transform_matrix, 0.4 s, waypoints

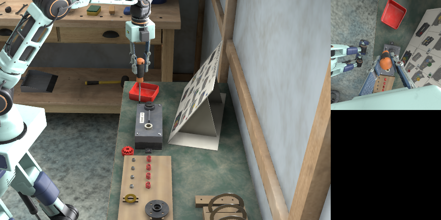R 402 391 242, -1 -1 -100, 79 61 -1, 32. Base. Camera 799 -1054 1051, -16 81 -56, 98 22 3
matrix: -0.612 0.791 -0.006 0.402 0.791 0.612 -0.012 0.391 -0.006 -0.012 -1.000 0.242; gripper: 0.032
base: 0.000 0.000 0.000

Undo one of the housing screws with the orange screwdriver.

matrix: 0.254 0.967 -0.008 0.401 0.967 -0.254 -0.011 0.389 -0.013 -0.005 -1.000 0.242; gripper: 0.000
